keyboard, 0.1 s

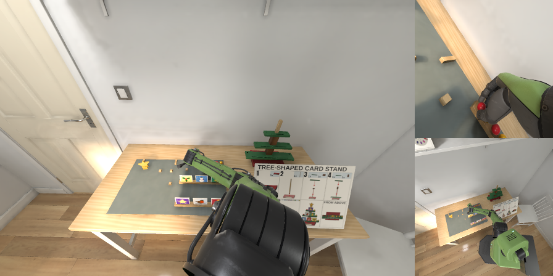R -66 685 607, 26 95 17, -24 -10 96, 14, tips 15 31 124, 23 61 125, 6 59 125, -10 40 60. Base. Head -60 39. Camera 722, 0 63 78, 100 0 0

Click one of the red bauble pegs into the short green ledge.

> r1 x14 ring 0 1 -2
